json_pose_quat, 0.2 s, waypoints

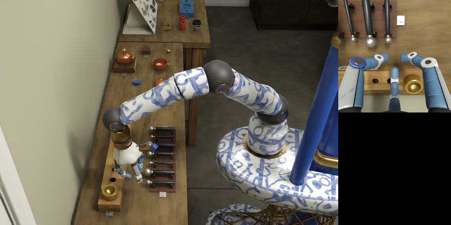R 474 291 83, -19 -5 -98, 27 96 -10, 29, tips 0 -23 145, 19 11 145, -19 11 145. Base. Camera 149 1090 1060, 19 -75 -63, -97 -26 1
{"arm": {"position": [0.474, 0.291, 0.083], "rotation": [0.090, -0.139, -0.985, 0.037], "gripper": 0.029, "thumb": [0.000, -0.023, 0.145], "index": [0.019, 0.011, 0.145], "middle": [-0.019, 0.011, 0.145]}, "base": [0.000, 0.000, 0.000]}

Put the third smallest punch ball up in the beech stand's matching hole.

{"arm": {"position": [0.453, 0.270, 0.072], "rotation": [0.119, -0.139, -0.982, 0.051], "gripper": 0.015, "thumb": [0.000, -0.013, 0.141], "index": [0.007, 0.004, 0.139], "middle": [-0.007, 0.004, 0.139]}}
